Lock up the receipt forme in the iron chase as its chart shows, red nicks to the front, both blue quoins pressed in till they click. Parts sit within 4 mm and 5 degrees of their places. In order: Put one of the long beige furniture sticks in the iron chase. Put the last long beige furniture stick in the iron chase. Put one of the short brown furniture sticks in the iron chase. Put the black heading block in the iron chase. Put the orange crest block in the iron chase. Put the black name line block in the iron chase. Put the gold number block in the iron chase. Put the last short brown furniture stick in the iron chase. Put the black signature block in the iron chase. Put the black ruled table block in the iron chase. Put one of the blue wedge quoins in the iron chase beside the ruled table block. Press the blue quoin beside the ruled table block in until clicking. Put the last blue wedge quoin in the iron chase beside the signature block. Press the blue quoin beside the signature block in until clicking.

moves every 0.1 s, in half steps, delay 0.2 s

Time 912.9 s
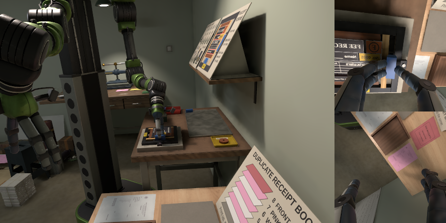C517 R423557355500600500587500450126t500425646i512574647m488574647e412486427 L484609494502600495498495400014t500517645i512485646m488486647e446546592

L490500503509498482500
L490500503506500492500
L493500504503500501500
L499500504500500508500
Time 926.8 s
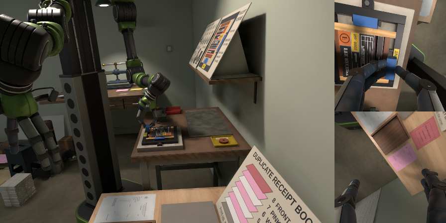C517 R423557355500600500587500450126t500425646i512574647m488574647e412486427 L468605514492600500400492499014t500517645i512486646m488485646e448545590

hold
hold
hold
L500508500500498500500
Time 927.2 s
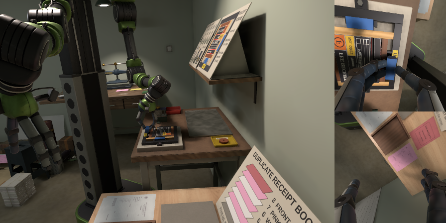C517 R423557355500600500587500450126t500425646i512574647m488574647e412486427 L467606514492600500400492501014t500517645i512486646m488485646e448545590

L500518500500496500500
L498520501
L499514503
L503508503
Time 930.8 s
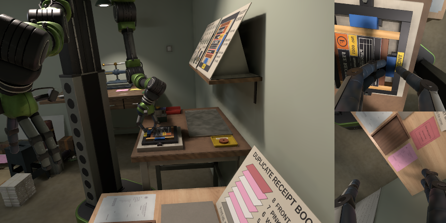C517 R423557355500600500587500450126t500425646i512574647m488574647e412486427 L469610514504600500400504499021t500520645i512482647m488482646e446546593

L499488503
L501482502
L496482501501500502500m500499500
L482486502500502506500
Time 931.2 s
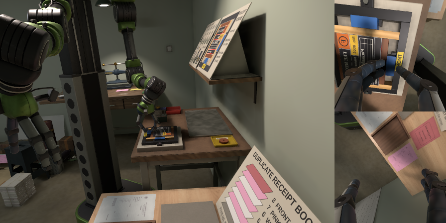C517 R423557355500600500587500450126t500425646i512574647m488574647e412486427 L469608514504600500400504499023t500521646i512481647m488481646e446546593

L467494502500504508500
L471504503500504508500
L484510503
L495516504
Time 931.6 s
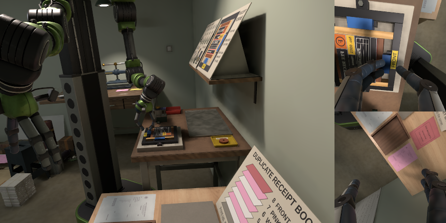C517 R423557355500600500587500450126t500425646i512574647m488574647e412486427 L465607514500600500400500501023t500521646i512481647m488480646e445546593

L499518503
L501518502
L499516503
L499520503i500498501m500499501
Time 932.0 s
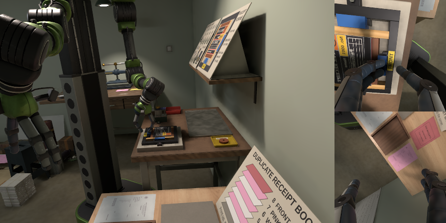C517 R423557355500600500587500450126t500425646i512574647m488574647e412486427 L464609514500600500400500501023t500521646i512482646m488481646e446546592

L497522503
L497522503i500497502m500498502
L497518503i500496502
L497508503m500497503
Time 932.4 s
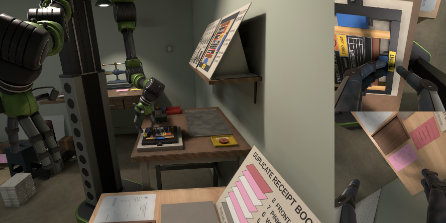C517 R423557355500600500587500450126t500425646i512574647m488574647e412485427 L465610514501600500400501500022t500521646i512482645m488482645e446546592

L497496503i500495503
L497480503i500495503
L499468503i500495503m500497503
L499470504i500499500m500499500
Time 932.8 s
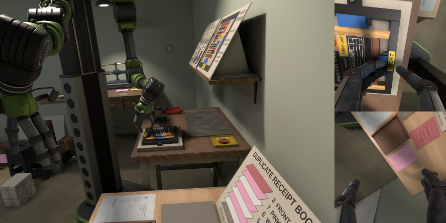C517 R423557355500600500587500450126t500425646i512574647m488574647e412486427 L464609514500600500400500501024t500521646i512479647m488480647e446546593

L499482504i500502499m500501499
hold
Lm500501499
hold
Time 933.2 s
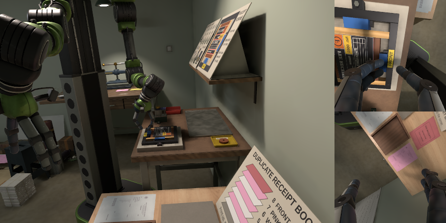C517 R423557355500600500587500450126t500425646i512574647m488574647e412486427 L464605515500600500400500501025t500521646i512479647m488479647e445546593

L499496503499500498500t500504500i500497500m500497500
L496486514493500498500t500512500i500489500m500488500
L492472528486500496500t500520500i500480500m500480500
L487456546477500493500t500525500i500475500m500474500
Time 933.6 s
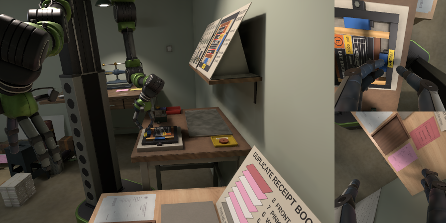C517 R423557355500600500587500450126t500425646i512574647m488574647e412486427 L464604515500600499400500501031t500525646i512477647m488477647e445546594

L483440560470500491500t500527499i500472499m500472499
L480428571463500490500t500528499i500471499m500471499
L478424576461500489500t500527499i500471499m500472499
L480430569463500490500t500518500
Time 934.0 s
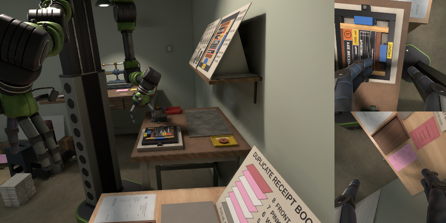C517 R423557355500600500587500450126t500425646i512574647m488574647e412486427 L462595524505598482400505500092t500555646i512446647m488446647e437547610

L483440558470500491500
L490462537481500493500t500504500m500497500
L495482518491500497500
hold
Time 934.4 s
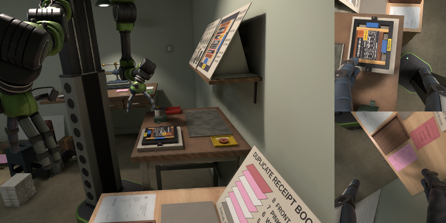C517 R423557355500600500587500450126t500425646i512574647m488574647e412485427 L459584534510593464401510499126t500574646i512426646m488426646e427544627

hold
hold
hold
hold
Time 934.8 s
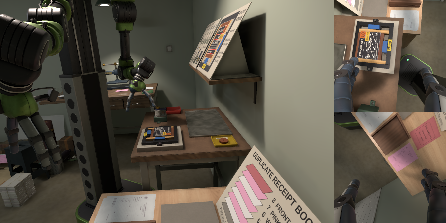C517 R423557355500600500587500450126t500425646i512574647m488574647e412485427 L459583534510592463401511499126t500575645i512426646m488426646e426544628

L499500504
L499502504
hold
hold
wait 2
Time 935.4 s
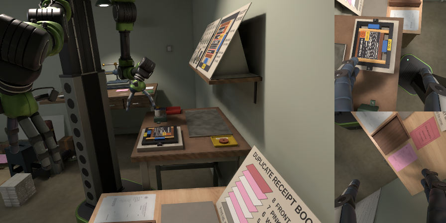C517 R423557355500600500587500450126t500425646i512574647m488574647e412485427 L459584534510592463401511499126t500575645i512426646m488426646e426544628

hold
hold
hold
hold
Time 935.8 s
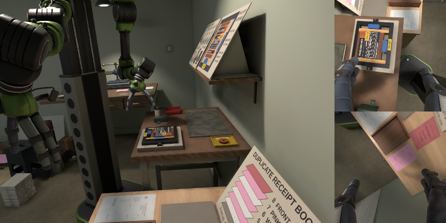C517 R423557355500600500587500450126t500425646i512574647m488574647e412485427 L459584534511592463401511499126t500575645i512426646m488426646e426544628

hold
hold
hold
hold
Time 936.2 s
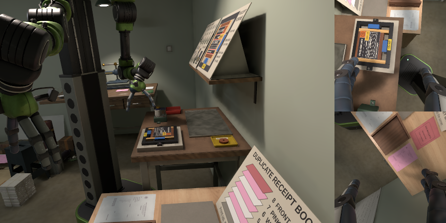C517 R423557355500600500587500450126t500425646i512574647m488574647e412486427 L459584534510592463401511499126t500575645i512426646m488426646e426544628

done
